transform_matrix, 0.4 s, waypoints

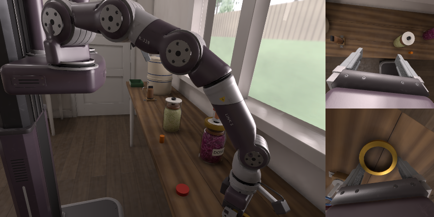R 449 -494 764, 0 1 -100, -85 -52 0, 91. L 386 272 1101, 46 -8 -89, -17 -98 0, 94. Base. Camera 123 -784 1219, 31 88 -35, 95 -31 7
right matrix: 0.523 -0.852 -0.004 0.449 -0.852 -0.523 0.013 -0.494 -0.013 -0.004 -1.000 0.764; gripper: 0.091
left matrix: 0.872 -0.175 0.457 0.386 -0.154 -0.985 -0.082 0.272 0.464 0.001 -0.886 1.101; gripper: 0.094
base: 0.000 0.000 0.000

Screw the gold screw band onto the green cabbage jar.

right matrix: 0.562 -0.827 0.000 0.444 -0.827 -0.562 0.010 -0.461 -0.009 -0.006 -1.000 0.819; gripper: 0.082
left matrix: 0.872 -0.175 0.457 0.386 -0.154 -0.985 -0.083 0.272 0.464 0.002 -0.886 1.101
